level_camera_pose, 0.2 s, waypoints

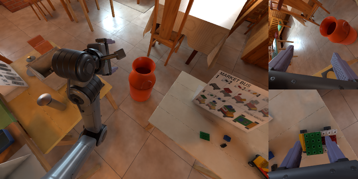R 801 668 -161, 29 94 17, 51 0 -86, 58. L -91 317 314, 23 61 76, 5 77 -64, 94. Base. Camera 798, 0 90 44, 100 0 0
R700667210529594517551500414058 L477579329523561576505577436094 B500500500

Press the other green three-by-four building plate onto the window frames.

R692666215527594520560500420080
